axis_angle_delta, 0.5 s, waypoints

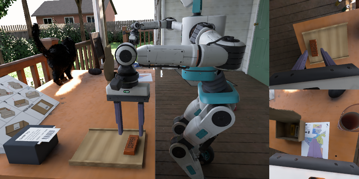R 534 -227 139, 11 36 -93, 10 -93 -34, 0. L 289 642 68, 0 0 -100, 100 7 0, 58. Base. Camera 127 1146 413, 25 -90 -35, -97 -25 -5

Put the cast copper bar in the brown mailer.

right gripper: 0.0
left position: -0.1 0.0 -4.5
base: 0.0 0.0 0.0
